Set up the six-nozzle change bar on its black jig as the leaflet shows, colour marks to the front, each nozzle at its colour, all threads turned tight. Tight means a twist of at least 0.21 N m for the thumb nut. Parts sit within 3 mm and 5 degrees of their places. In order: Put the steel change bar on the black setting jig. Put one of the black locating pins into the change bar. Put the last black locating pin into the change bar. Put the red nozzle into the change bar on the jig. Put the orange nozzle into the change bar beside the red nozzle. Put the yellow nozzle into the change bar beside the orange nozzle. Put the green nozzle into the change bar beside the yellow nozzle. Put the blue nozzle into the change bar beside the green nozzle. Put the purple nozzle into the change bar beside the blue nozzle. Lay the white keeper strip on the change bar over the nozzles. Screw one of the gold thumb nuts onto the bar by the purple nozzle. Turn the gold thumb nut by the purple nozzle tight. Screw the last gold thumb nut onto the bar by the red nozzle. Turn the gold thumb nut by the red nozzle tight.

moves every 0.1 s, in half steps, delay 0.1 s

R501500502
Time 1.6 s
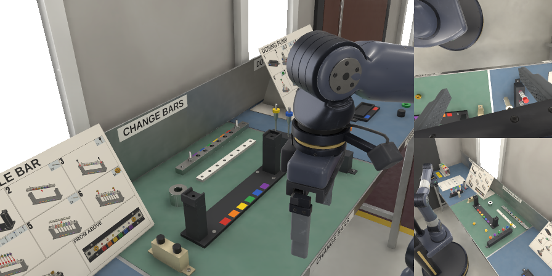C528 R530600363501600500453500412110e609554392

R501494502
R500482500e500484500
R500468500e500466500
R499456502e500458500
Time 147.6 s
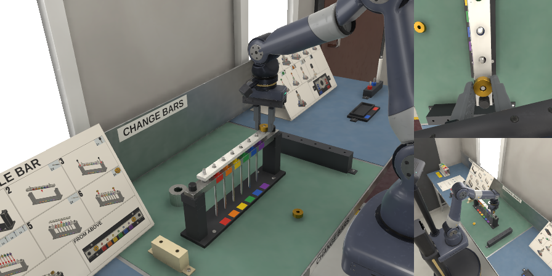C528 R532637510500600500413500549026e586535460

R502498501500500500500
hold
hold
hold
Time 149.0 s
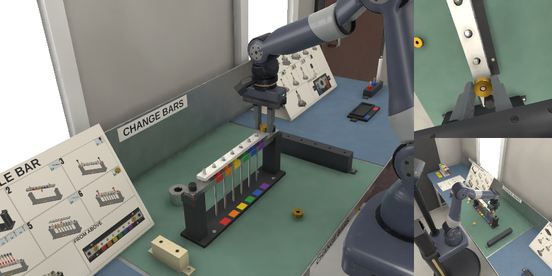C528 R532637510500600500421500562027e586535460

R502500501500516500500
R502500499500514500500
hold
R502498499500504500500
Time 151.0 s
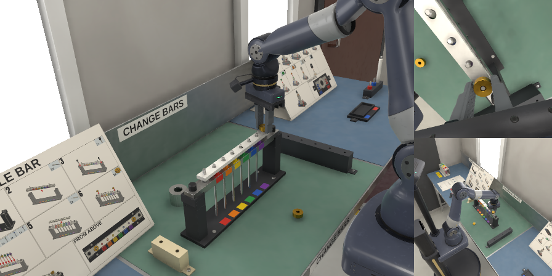C528 R532637510500600500443500582027e585535460

R502498499499512502500
R502498499499514502500
R502500499500514500500
hold
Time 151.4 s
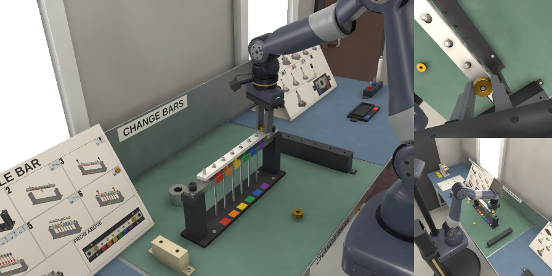C528 R532637510500600500451500587027e586535460

R502500499500504500500
hold
hold
R502498499500506500500
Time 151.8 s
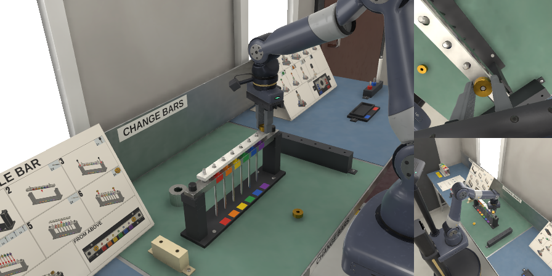C528 R532637510500600500452500588026e586535460

R502498499500512500500
R502500499500516500500
R502500499500516500500
hold
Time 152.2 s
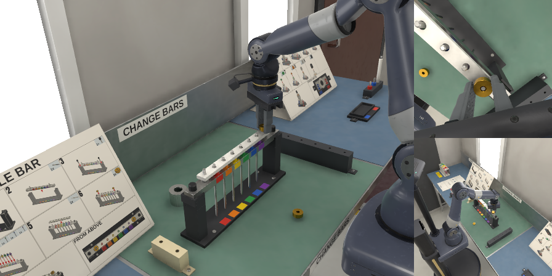C528 R531637510500600500459500591027e586535460

hold
R502498499500502500513
hold
hold
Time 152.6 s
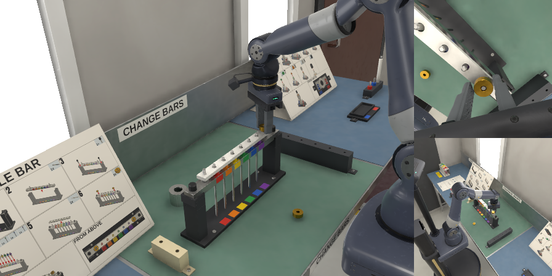C528 R532637510500600500461500592037e586535460

R502500501
hold
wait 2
R502482501
R502462499500498500500
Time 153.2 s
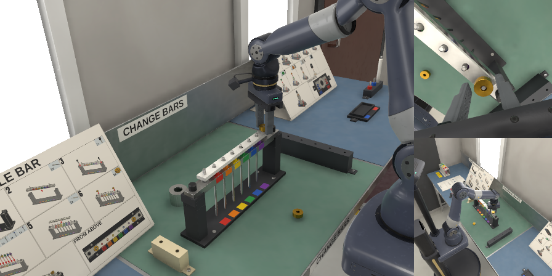C528 R532636510500600500462500592040e586535460

R505436491500478500500
R508426479500456500500
R515452465500438500500
R519492456500424500503
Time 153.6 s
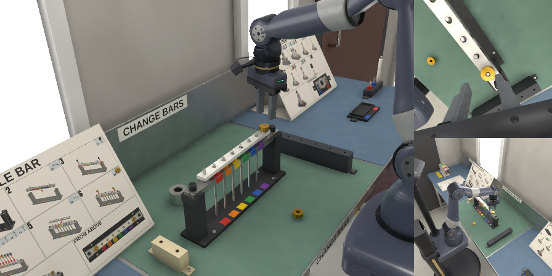C528 R533623507499600501442499581040e591532455

R520520454500416500500
R518534455501410498500
R516542459501410498500
R516544461500412500500
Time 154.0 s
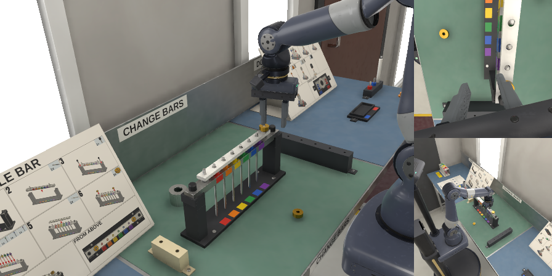C528 R537628497500600501404500530043e596531450

R515546463500410500500
R515546465501408498503
R514546467501410498500
R514548467500410500500
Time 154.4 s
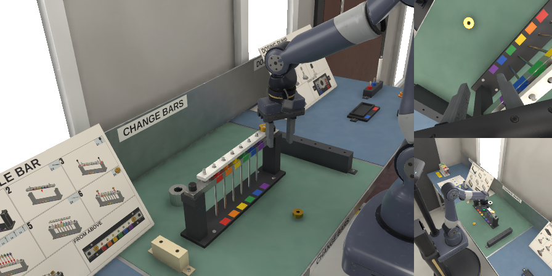C528 R540640487500600501411500454046e596530448

R514550467500410500500
R514550467500410500503
R514548467501410498500
R514548467501410498500
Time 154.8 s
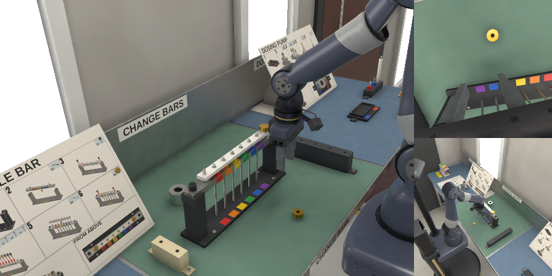C528 R543651480500600501461501408049e593531449

R514548467500410500500
R514548467500412500500
R515550465500416500500
R515552465500424500500
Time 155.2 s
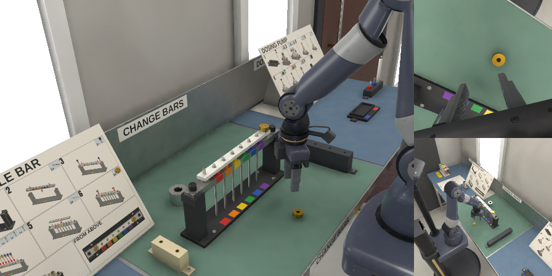C528 R546661473500600501519501402049e589532450

R514548467500446500500
R510540472500470500500
R508526481500486500500
R505514489
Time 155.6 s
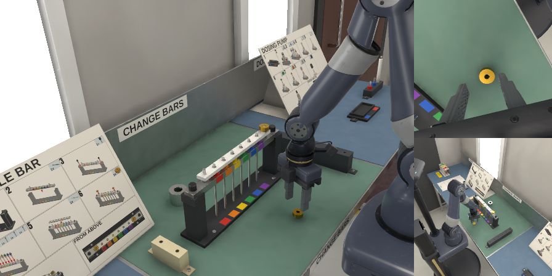C528 R548670467500600500552500415049e581534452

R503506497
hold
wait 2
R500500500500500500497
R502504501
